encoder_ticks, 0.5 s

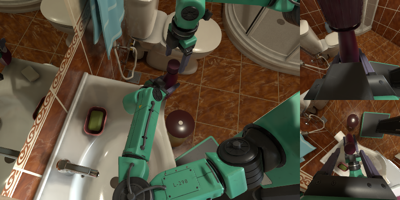R joints 128 -11 -123 54 -37 86 143, 419 121 269, 0 0 -100, -100 3 0, 64. L joints 49 80 -64 126 124 -36 -58, 424 104 115, 22 -83 -50, -97 -26 0, 47. Torso joints 734. Camera 125 449 876, 33 -27 -91, -54 -84 6
3509,1926,650,2661,1631,3031,3670,64,2603,2960,1318,3476,3454,1642,1388,47,734

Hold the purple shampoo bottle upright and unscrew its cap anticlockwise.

3478,1932,638,2707,1608,2972,3688,64,2604,2962,1318,3478,3455,1642,1388,36,735
